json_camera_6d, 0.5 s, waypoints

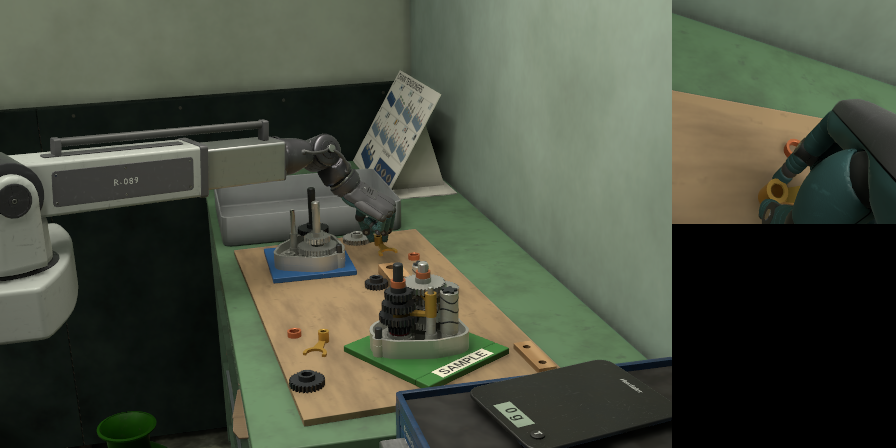R 91 27 1974, 6 85 53, 97 6 -21, 0, tips 15 33 122, 16 59 122, 7 33 70, -8 29 65, -17 31 57. Base. Camera 695, -4 -95 -31
{"arm": {"position": [0.091, 0.027, 1.974], "rotation": [0.214, -0.527, 0.823, 0.975, 0.063, -0.214], "gripper": 0.000, "thumb": [0.015, 0.033, 0.122], "index": [0.016, 0.059, 0.122], "middle": [0.007, 0.033, 0.070], "ring": [-0.008, 0.029, 0.065], "little": [-0.017, 0.031, 0.057]}, "base": [0.000, 0.000, 0.000]}

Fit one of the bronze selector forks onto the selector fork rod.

{"arm": {"position": [0.092, 0.024, 1.974], "rotation": [-0.143, -0.517, 0.844, 0.989, -0.053, 0.135], "gripper": 0.000, "thumb": [0.017, 0.049, 0.116], "index": [0.018, 0.047, 0.118], "middle": [0.007, 0.033, 0.070], "ring": [-0.008, 0.029, 0.063], "little": [-0.016, 0.031, 0.057]}, "base": [0.000, 0.000, 0.000]}
